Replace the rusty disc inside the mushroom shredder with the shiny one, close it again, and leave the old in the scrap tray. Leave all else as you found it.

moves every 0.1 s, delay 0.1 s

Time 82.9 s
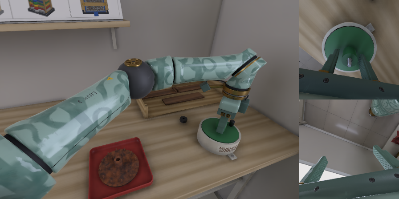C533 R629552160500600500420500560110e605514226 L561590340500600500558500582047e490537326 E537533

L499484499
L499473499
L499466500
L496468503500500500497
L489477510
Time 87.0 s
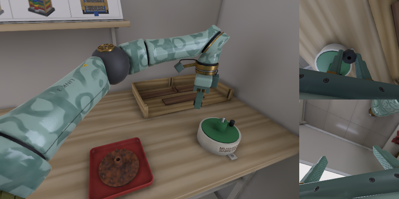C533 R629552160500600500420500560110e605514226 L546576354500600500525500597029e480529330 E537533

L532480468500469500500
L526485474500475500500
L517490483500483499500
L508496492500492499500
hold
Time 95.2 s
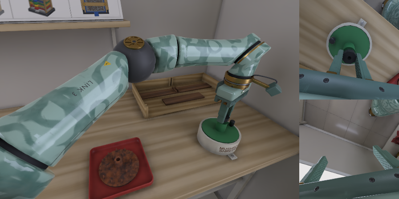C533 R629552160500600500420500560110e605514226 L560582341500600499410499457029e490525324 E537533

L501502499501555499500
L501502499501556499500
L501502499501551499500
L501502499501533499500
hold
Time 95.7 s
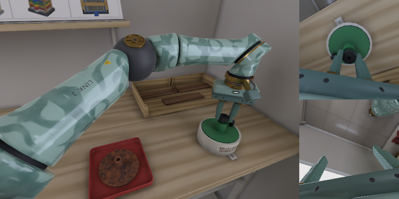C533 R629552160500600500420500560110e605514226 L560582341499600500409500543029e490524323 E537533

hold
hold
L500500500500500500500
hold
hold
hold
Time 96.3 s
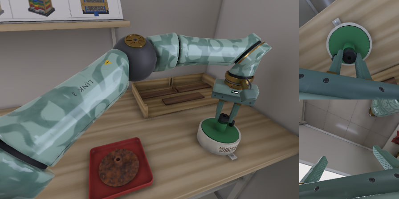C533 R629552160500600500420500560110e605514226 L560582341499600500410500544029e490524323 E537533

L500500499500478499515
L501501499500456499500
L500501499500449499500
L500499499500448500500
L500499499500447500500
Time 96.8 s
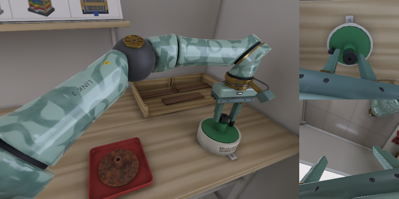C533 R629552160500600500420500560110e605514225 L560582340500600500403500474044e490525323 E537533

L500499499500447500500
L499500499500448499500
L499500499500448499500
L499500500499447500500
L500499500499448500500
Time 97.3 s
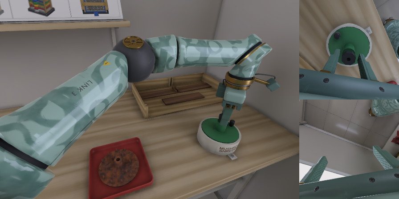C533 R629552160500600500420500560110e605514226 L560582340500600500470500405044e490525324 E537533

L500499499500448500500
L499499499500448499500
L499500500500447499500
L499500500500448500500
L500499499500447500500
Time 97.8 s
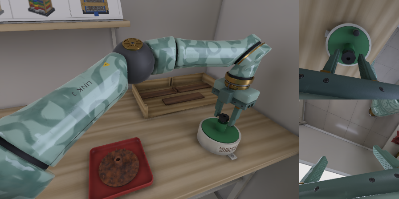C533 R629552160500600500420500560110e605514225 L560582340500600500556500417044e490526324 E537533

L500499499499447500500
L499500500499447500500
L499500500500448500500
L500500499500448500500
L500499499500448500500e499506501
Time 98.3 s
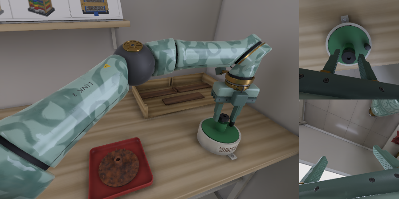C533 R629552160500600500420500560110e605514225 L561582340500600500599500513044e490528324 E537533

L499499500500447500500
L499500500500448499500
L500500499500447499500
L500499499499448500500
L500499499499448500500
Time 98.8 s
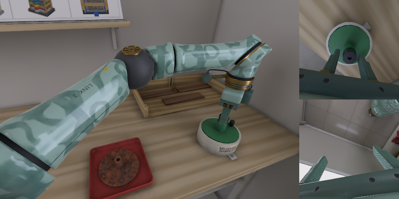C533 R629552160500600500420500560110e605514226 L561582340500600500543500590044e490530325 E537533

L499500499500448500500
L499500499500448500500
L499500500499451500500
L500499500500470500500
hold
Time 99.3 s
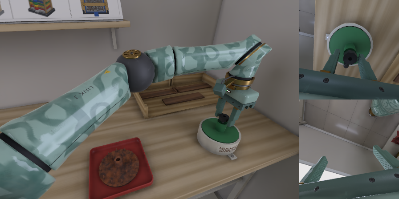C533 R629552160500600500420500560110e605514226 L561582340500600500459500591044e490532325 E537533

L499499499500499499500
L499500499
hold
L500500500500500500460
L500499500500500500460
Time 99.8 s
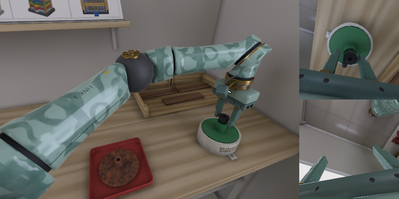C533 R629552160500600500420500560110e605514226 L560582340500600500458500591033e489533326 E537533

L499499500500500500467
hold
L500499498499504500500
L500499498500523500500
L500499499500542500500
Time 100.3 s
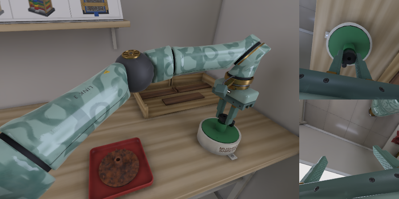C533 R629552160500600500420500560110e605514225 L560582340501600500472500596029e489532326 E537533

L500499499500551501500
L500499499501552501500
L500499499501552500500
L500499499501552500500
L500499499501553501500
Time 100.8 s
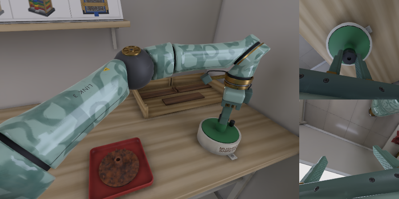C533 R629552160500600500420500560110e605514225 L560582340500600499564500577029e489530325 E537533

L500499499501553500500
L500499499501554500500
L500499499502553500500
L501499499501552499500
L501499499501552499500
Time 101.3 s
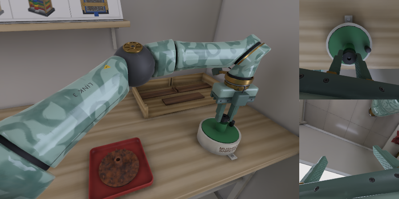C533 R629552160500600500420500560110e605514225 L560582340500600499599500487029e490528324 E537533

L501499499501553499500
L501499499501553499500
L501499499501552499500
L501499499501552499500
L501499499501552499500
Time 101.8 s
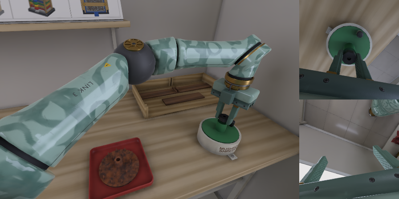C533 R629552160500600500420500560110e605514225 L560583340500600500543500409029e490526324 E537533

L501499499500552500500
L501499499500553500500
L501499499501553499500
L501499499501553500500
L501499499501553500500
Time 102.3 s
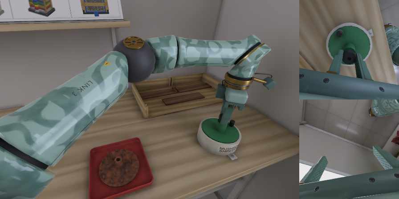C533 R629552160500600500420500560110e605514225 L560583340500600500447500415029e490525323 E537533

L501499499501553500500
L501499499501552500500
L501499499501553500500
L501499499501553500500
L501499499501553499500
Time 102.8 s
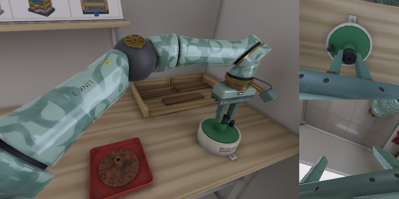C533 R629552160500600500420500560110e605514225 L560583340500600500400500499029e490524323 E537533

L501499498501549499500
L501499499501530500500
L501499498501510499500
L501499499500502499500
hold
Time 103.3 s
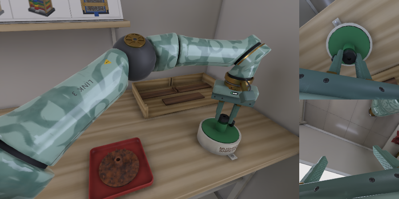C533 R629552160500600500420500560110e605514225 L560583340500600500410500544029e490524323 E537533

hold
L501499499500478499515
L501499499500455499500
L500500499500448500500
L499500499500448500500
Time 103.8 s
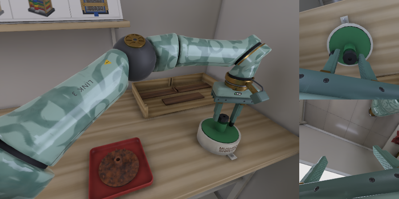C533 R629552160500600500420500560110e605514226 L561583340500600500400500493044e490524323 E537533

L499499500500448499500
L499499500500448499500
L500499500500448499500
L500500500499448499500e499506503
L499500500499448500500
